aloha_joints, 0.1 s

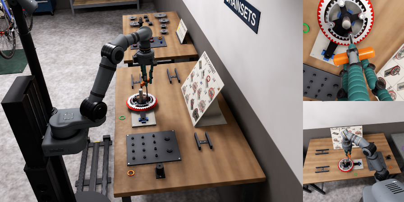R joints -4 -42 29 65 -32 104 -150, 497 303 193, -1 0 -100, 29 96 0, 27. Torso joints 719. Base. Camera 455 -1169 1070, 3 82 -57, 100 -8 -5
[-0.070, -0.732, 0.509, 1.133, -0.565, 1.817, -2.618, 0.21, 0.719, 0.000, 0.000, 0.000]

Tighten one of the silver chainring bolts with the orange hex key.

[-0.066, -0.738, 0.510, 1.140, -0.560, 1.807, -2.611, 0.00, 0.719, 0.000, 0.000, 0.000]
